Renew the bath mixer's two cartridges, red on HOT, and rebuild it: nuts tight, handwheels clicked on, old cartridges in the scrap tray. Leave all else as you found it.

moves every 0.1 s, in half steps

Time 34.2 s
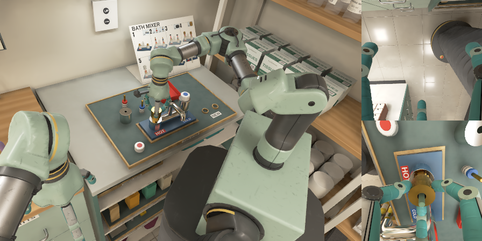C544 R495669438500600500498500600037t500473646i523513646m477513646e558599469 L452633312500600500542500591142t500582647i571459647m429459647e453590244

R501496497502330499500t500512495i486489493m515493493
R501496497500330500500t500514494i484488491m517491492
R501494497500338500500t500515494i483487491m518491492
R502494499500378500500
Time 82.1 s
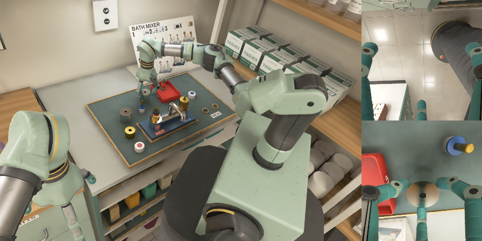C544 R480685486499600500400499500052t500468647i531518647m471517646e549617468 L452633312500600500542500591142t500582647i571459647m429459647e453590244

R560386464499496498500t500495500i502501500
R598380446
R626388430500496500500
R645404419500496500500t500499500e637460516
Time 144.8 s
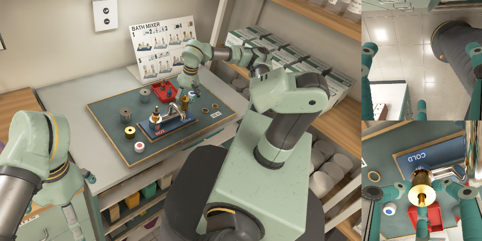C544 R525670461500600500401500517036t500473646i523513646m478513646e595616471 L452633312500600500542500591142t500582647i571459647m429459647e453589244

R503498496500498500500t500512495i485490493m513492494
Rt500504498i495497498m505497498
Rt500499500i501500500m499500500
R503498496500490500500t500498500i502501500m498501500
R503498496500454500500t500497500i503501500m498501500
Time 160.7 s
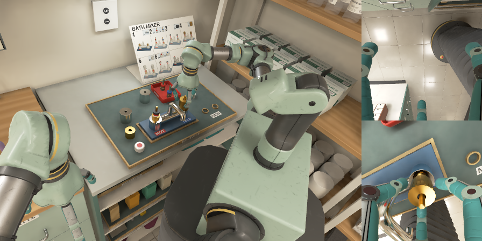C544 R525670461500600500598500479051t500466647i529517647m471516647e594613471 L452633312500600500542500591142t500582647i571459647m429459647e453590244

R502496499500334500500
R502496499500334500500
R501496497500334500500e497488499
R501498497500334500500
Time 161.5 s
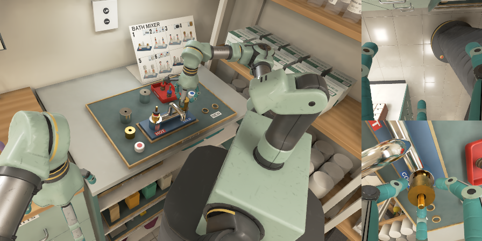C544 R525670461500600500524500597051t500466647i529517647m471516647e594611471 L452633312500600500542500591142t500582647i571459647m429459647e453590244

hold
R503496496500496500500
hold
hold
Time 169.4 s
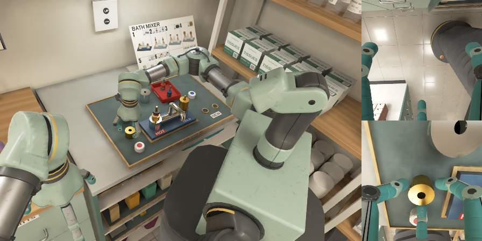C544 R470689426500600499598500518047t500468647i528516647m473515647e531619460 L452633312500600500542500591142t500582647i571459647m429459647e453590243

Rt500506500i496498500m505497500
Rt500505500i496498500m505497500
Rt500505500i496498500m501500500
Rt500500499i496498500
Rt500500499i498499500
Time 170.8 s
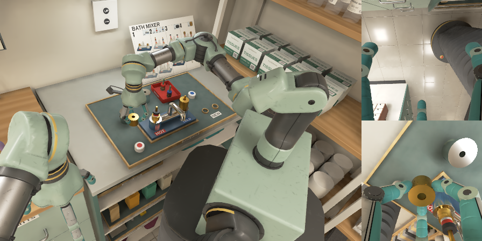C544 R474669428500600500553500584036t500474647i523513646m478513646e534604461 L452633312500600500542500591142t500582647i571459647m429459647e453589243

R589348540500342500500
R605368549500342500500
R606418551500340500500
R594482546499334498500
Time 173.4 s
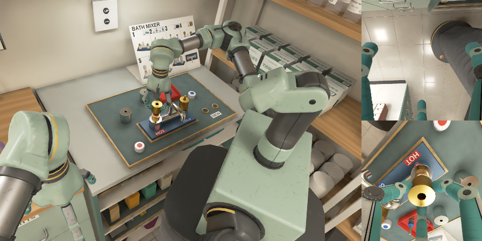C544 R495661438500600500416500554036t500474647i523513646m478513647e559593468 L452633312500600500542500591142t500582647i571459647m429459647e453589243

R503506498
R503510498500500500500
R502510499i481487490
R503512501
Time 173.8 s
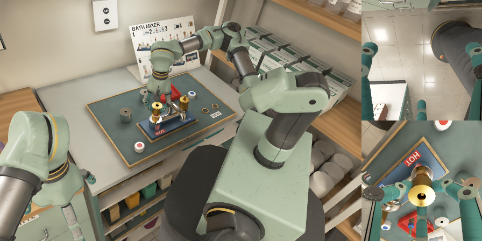C544 R495663438500600500416500554036t500474647i523513646m478513647e558594468 L452633312500600500542500591142t500582647i571459647m429459647e453589243

R503512501
R502512499
R502512499
R502512499
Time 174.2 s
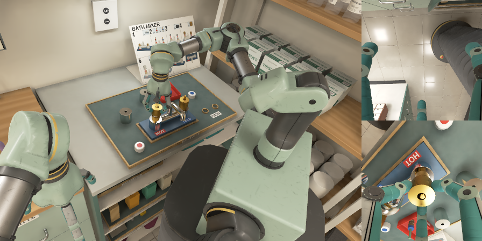C544 R495665438500600500416500554036t500474647i523513646m478513647e558595468 L452633312500600500542500591142t500582647i571459647m429459647e453589243

R502512499
R502512499
R502512499
R502512499
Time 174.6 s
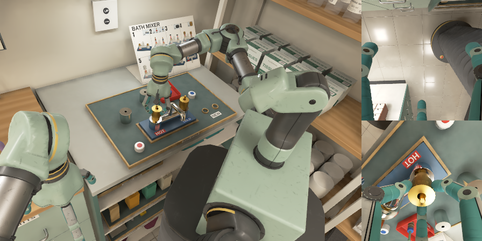C544 R495668438500600500416500554036t500474647i523513646m478513647e558596469 L452633312500600500542500591142t500582647i571459647m429459647e453589243

R503512498
hold
hold
hold
hold
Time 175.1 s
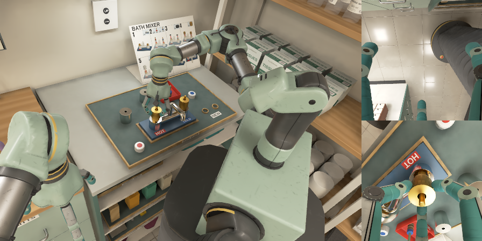C544 R495669438500600500416500554036t500474646i523513646m478513647e558597469 L452633312500600500542500591142t500582647i571459647m429459647e453589243

R503502498500490500500
R503502498500474500500
R503502498500438500500
R503502498500418500500
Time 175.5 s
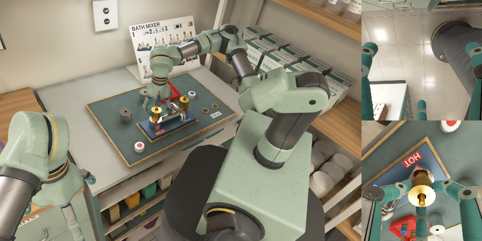C544 R495669438500600500409500540036t500474646i522515646m476511647e558597469 L452633312500600500542500591142t500582647i571459647m429459647e453589243

R503502498500464500500
R503502498500536500500i483483490m523492490
R504502500500604500500i486481490m525495490
R504502500500642500500
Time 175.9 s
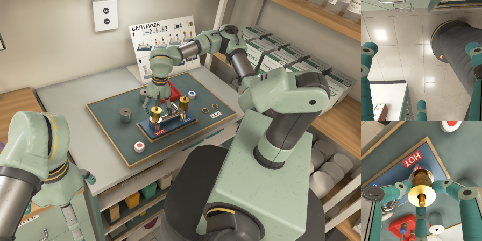C544 R495669438500600500415500552036t500474646i523513646m478512646e558597469 L452633312500600500542500591142t500582647i571459647m429459647e453589243

R503500498500658500500
R502500495500662500500i480485490m519490491
R500500496500664500500e495520503
R500500496500664500500i478487489m516488491
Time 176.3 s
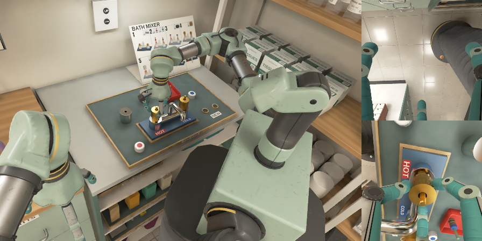C544 R496669438500600500470500595036t500474646i526512646m481513646e558600469 L452633312500600500542500591142t500582647i571459647m429459647e453589244

R498500497500666500500
R498500497500666500500
R497500499501666502500
R497500499501666502500
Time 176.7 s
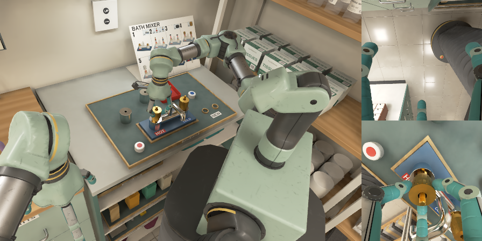C544 R495669438501600500560500580036t500474646i525513646m480513646e558603470 L452633312500600500542500591142t500582647i571459647m429459647e453589244

R498500501501666502500
R498500501501666502500e499520503
R499500503501666502500
R499500503500666500500
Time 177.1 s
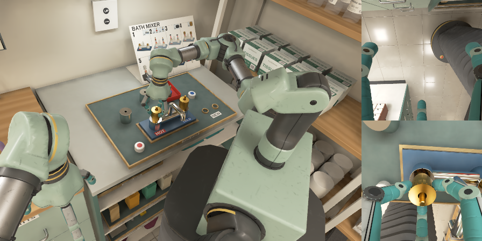C544 R495669438500600500598500519036t500474646i525513646m480513646e558606470 L452633312500600500542500591142t500582647i571459647m429459647e453590244

R501500502500666500500
R502500503500666500500
R502500503500666500500
R504500503500666500500
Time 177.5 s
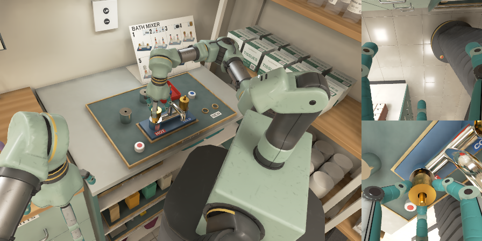C544 R495669438500600500573500432036t500474646i525513646m480512646e557610470 L452633312500600500542500591142t500582647i571459647m429459647e453589244

R504500503500666500500
R505500502500666500500
R505500502500666500500
R507500501500666500500
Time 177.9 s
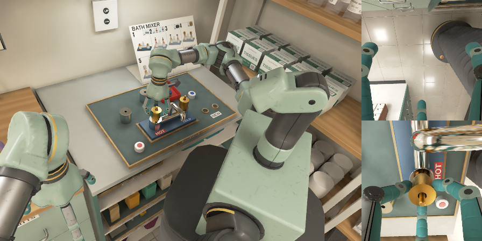C544 R494669438500600500497500400036t500474646i525513646m479512646e557614471 L452633312500600500542500591142t500582647i571459647m429459647e453589243

R507500501500666500500
R506500499500666500500e495526498
R506498499500666500500
R506498499500660500500
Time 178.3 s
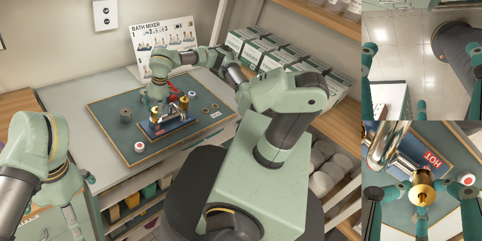C544 R495669438499600500424500435036t500474646i524513646m479512646e557618471 L452633312500600500542500591142t500582647i571459647m429459647e453590243

R505498497499620498500
R505498497499574498500
hold
hold
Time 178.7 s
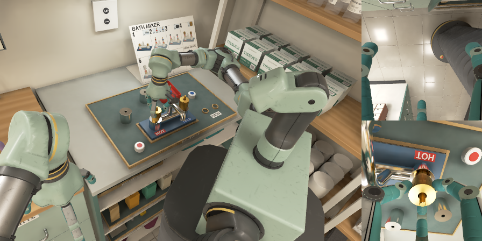C544 R495669439500600500404500472036t500474646i525513646m479513646e557621470 L452633312500600500542500591142t500582647i571459647m429459647e453590243

hold
hold
R502496499500500500500
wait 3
R504498495t501515494i482488491m515491493
R504500495500498500500t500506498i492495497m506496498
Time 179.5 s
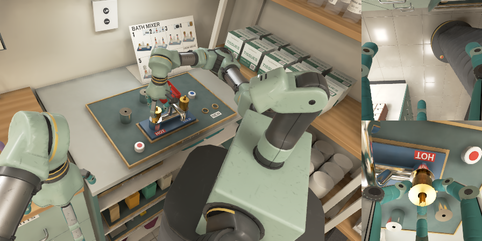C544 R495669439500600500404500472036t500474646i525513646m479512646e557621470 L452633312500600500542500591142t500582647i571459647m429459647e453590243

Rt500499500i501500500m499500500
R504500495500490500500t500498500i502501500m499501500
R504500495500452500500t500497500i503501500m498501500
R503498496500408500500t500496500i503502500m498502500
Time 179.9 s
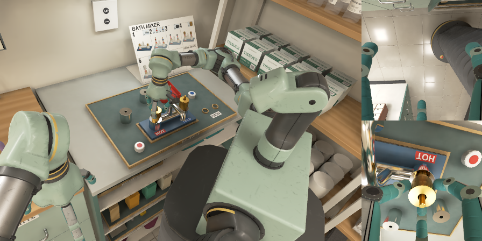C544 R495670438500600500405500467041t500472647i526514646m476514647e557621470 L452633312500600500542500591142t500582647i571459647m429459647e453590243

R501498497500368500500t500495500i503502500m495503499
R501496497500346500500i501501500m495503499
R502496499500338500500i500501500m496502500
R502496499500334500500m499500500
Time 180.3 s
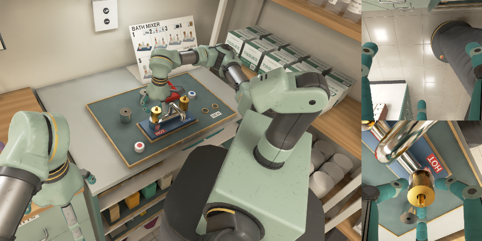C544 R495670438500600500459500409050t500467647i529516646m471517646e557617471 L452633312500600500542500591142t500582647i571459647m429459647e453590243

R502496499500334500500
R502496499500332500500
R502496499500332500500
R502496499500332500500
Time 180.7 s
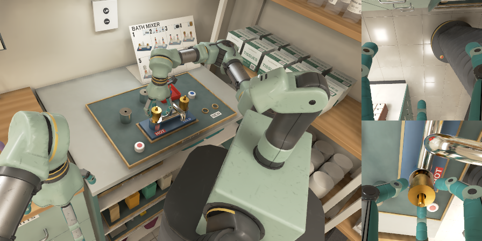C544 R495669438500600500542500409050t500467647i528516646m471516646e558613471 L452633312500600500542500591142t500582647i571459647m429459647e453590244

R502498499500332500500
R502498499500332500500
R502498499500332500500
R502496499500334500500
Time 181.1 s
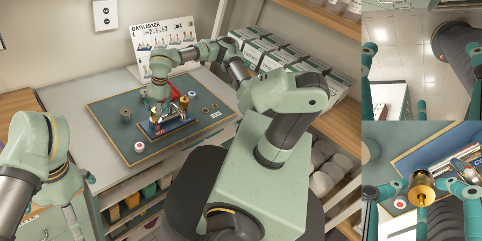C544 R495670438500600500596500473050t500467647i528516646m471516646e558609471 L452633312500600500542500591142t500582647i571459647m429459647e453590244

R502496499500334500500e493470495
R502496499500332500500
R502496499500332500500
R502496499500332500500
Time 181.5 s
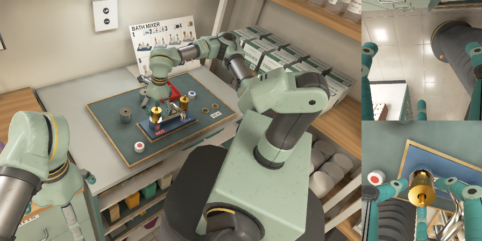C544 R495669438500600500589500546050t500467647i528516646m471516646e557605470 L452633312500600500542500591142t500582647i571459647m429459647e453590244

R502496499500332500500
R503498498500332500500
R502498499500332500500
R503496498500332500500
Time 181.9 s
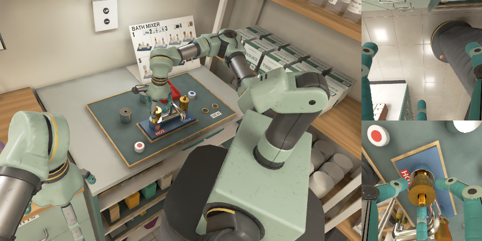C544 R495669438500600500523500597050t500467647i528516646m471516646e557602470 L452633312500600500542500591142t500582647i571459647m429459647e453590244

R502496499500332500500
R502496499500340500500
R502496499500380500500
R502498499500428500500
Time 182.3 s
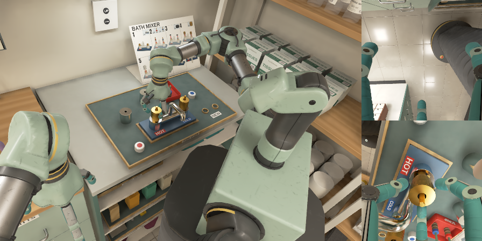C544 R495669438500600500444500583050t500467647i528516646m471516646e558599469 L452633312500600500542500591142t500582647i571459647m429459647e453590244

hold
hold
hold
hold
Rt500504500i497498500m503498500
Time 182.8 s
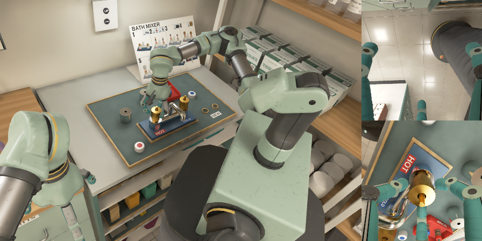C544 R495669438500600500433500574050t500467647i528516646m471516646e557599469 L452633312500600500542500591142t500582647i571459647m429459647e453590244

R502498499500502500500t500512500i490494500m510494500
Rt500512500
R502498499500510500500t500502499i498499499m502499499
R502498499500548500500t500506497i492495496m509495496
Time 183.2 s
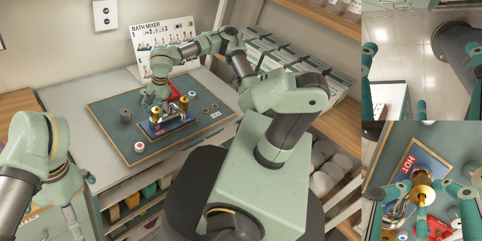C544 R495669438500600500434500575038t500474648i524514647m476514647e557599469 L452633312500600500542500591142t500582647i571459647m429459647e453590244

R502498499500594500500t500513493i484491491m516490491e496506500
R502498499500632500500t500516493i480489490m519488490
R502496499500654500500
R502496499501662502500m518489491
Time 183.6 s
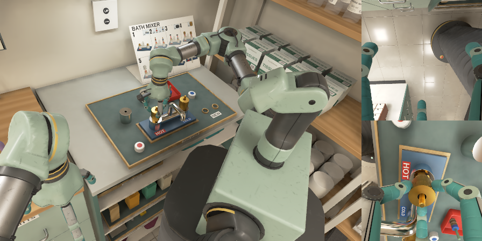C544 R495669438500600500482500598036t500474646i523512646m477513646e557600469 L452633312500600500542500591142t500582647i571459647m429459647e453590244

R502496499501666502500i481491491
R502496499501668502500
R502496499500668500500
R502496499500668500500
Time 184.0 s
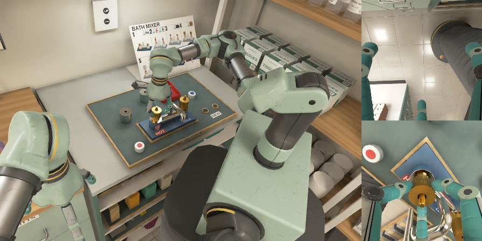C544 R495669438500600500553500585036t500474646i523513646m477513646e558604470 L452633312500600500542500591142t500582647i571459647m429459647e453590243

R502496499500668500500
R503496498500668500500
R503496498500668500500
R503496498500668500500e496518500
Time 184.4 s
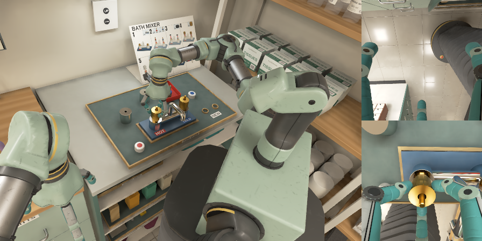C544 R495670438500600500600500504036t500474646i523513646m477513646e558607470 L452633312500600500542500591142t500582647i571459647m429459647e453590243

R503496498500668500500
R503496498500668500500
R503496498500668500500
R503496496500668500500
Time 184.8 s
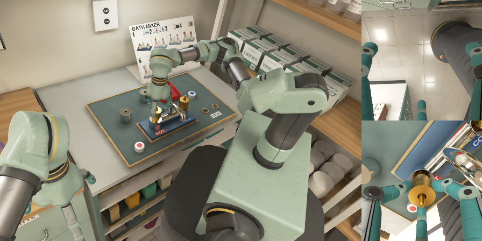C544 R495670438500600500575500434036t500474646i523513646m477513646e558611471 L452633312500600500542500591142t500582647i571459647m429459647e453590243

R503496496500668500500
R503496496500668500500
R503496496500668500500
R501496497500668500500
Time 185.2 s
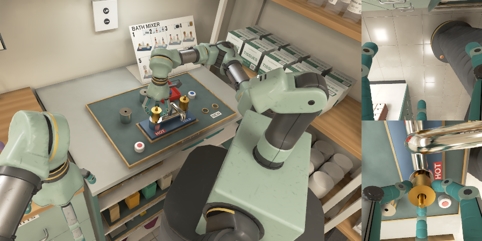C544 R495670438500600500489500401036t500474646i523513645m477513646e558615471 L452633312500600500542500591142t500582647i571459647m429459647e453590244

R501496497500668500500
R501496497500668500500
R501496497500660500500i480492491m518488491
R501496497500620500500
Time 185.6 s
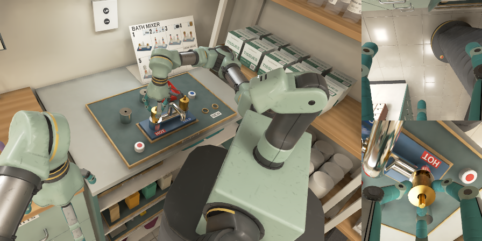C544 R495670438500600500424500435036t500474646i523513645m477513646e557620470 L452633312500600500542500591142t500582647i571459647m429459647e453590244

R502496499500574500500
hold
hold
hold
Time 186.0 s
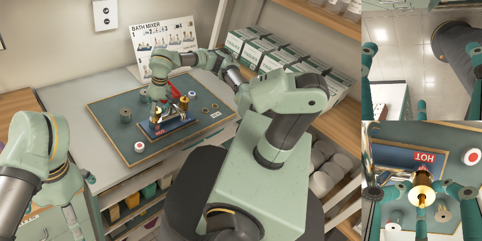C544 R495670438500600500404500472036t500474646i523513645m477513646e557622470 L452633312500600500542500591142t500582647i571459647m429459647e453590244

hold
Rt500511496i486493494m514492494
R502496499500498500500t500504499i495498499m505497499
Rt500499500i501500500m499500500
R502496499500490500500t500498500i502501500m498501500
R502496499500452500500t500497500i502502500m497501500
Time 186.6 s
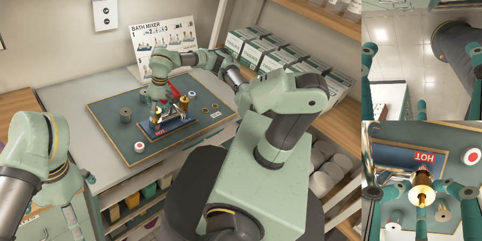C544 R495669438500600500404500472040t500472646i524514646m475513646e557621470 L452633312500600500542500591142t500582647i571459647m429459647e453590244

R502496499500408500500t500497500i502502500m497502500
R502498499500368500500
R502498499500346500500t500497500i502501500
R503498496500338500500i502501500m499501500
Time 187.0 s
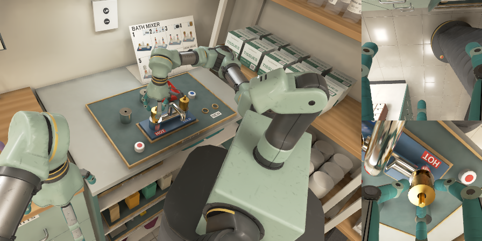C544 R495669438500600500432500426046t500469646i526516646m472515646e557618471 L452633312500600500542500591142t500582647i571459647m429459647e453590244

R503498498500334500500t500498500
R503498498500334500500m499501500
R502498499500334500500e500466500
R502496499500334500500i501500500
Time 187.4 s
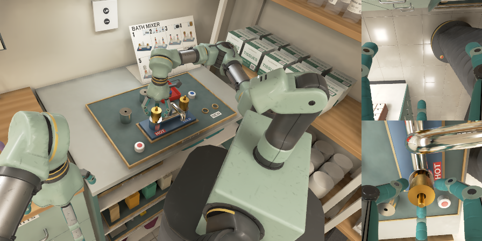C544 R495670438500600500511500401049t500467646i528517646m471516646e557614471 L452633312500600500542500591142t500582647i571459647m429459647e453590244

R502496499500332500500
R502498499500332500500
R502498499500332500500
R502498499500334500500
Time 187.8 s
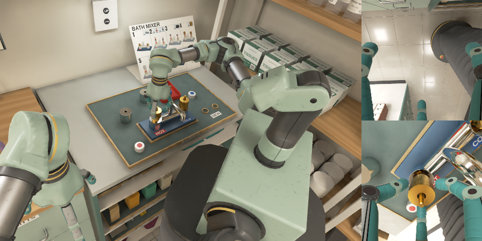C544 R495669438500600500582500443050t500467646i528517646m471516646e558609471 L452633312500600500542500591142t500582647i571459647m429459647e453589243

R502498499500334500500
R502498499500334500500
R501496497500332500500
R502496499500332500500
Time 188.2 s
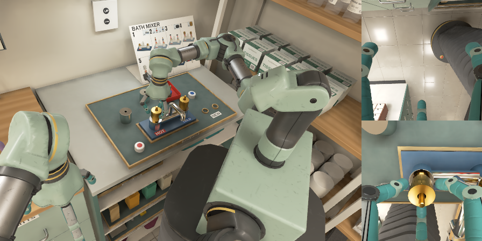C544 R495670438500600500597500525050t500467646i529517646m471516646e557606470 L452633312500600500542500591142t500582647i571459647m429459647e453589243

R503496498500332500500
R503498498500332500500
R502498499500334500500
R502498499500334500500
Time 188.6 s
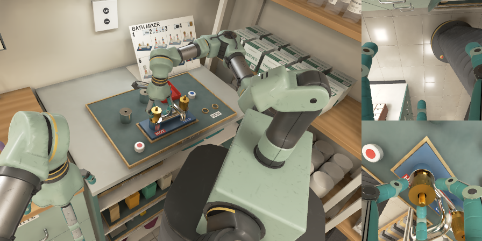C544 R495669438500600500544499590050t500467646i529517646m471516646e557603470 L452633312500600500542500591142t500582647i571459647m429459647e453589243

R502498499500342500500
R502498499500380500500
R502496499500426500500
hold
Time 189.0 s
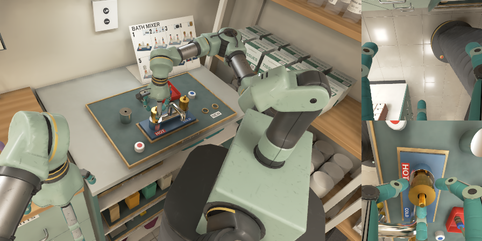C544 R495669438500600501481499598050t500467646i529517646m471516646e558600470 L452633312500600500542500591142t500582647i571459647m429459647e453589243

hold
hold
hold
R501498497500502500500t500504500i497498500m503499500
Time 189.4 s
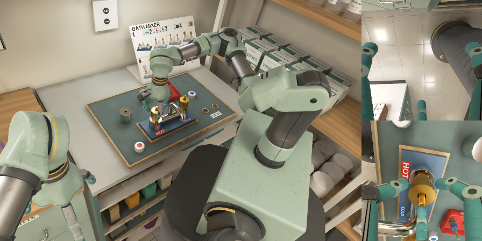C544 R495669438500600500472500596050t500467646i529517646m471516646e558600470 L452633312500600500542500591142t500582647i571459647m429459647e453589243

Rt500512500i490494500m510495500
hold
R502498499500510500500t500502500i498499500m502499500
R502498499500548500500t500505497i492496496m508495496e500500500
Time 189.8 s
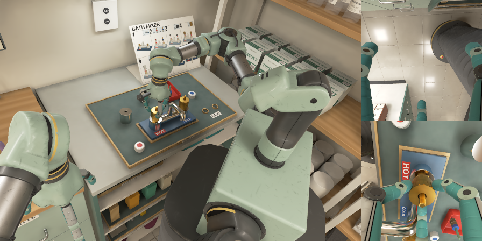C544 R495669438500600500474500597039t500473647i524514647m476514647e557600469 L452633312500600500542500591142t500582647i571459647m429459647e453589243

R503498501500594500500t500512494i484491492m516490492
R502498499500632500500t500515493i481489490m519488490
R502496499500654500500
R502496499500662500500i481491491
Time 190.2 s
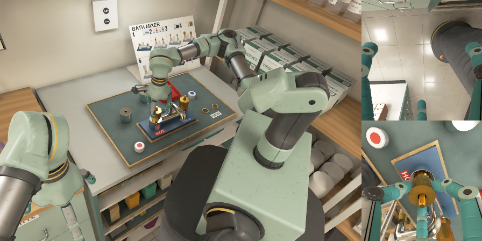C544 R495670438500600500536500593036t500475646i523512646m477513646e557602470 L452633312500600500542500591142t500582647i571459647m429459647e453590243

R502496499501666502500
R503496498501668502500
R503496498501668502500
R503496498500668500500
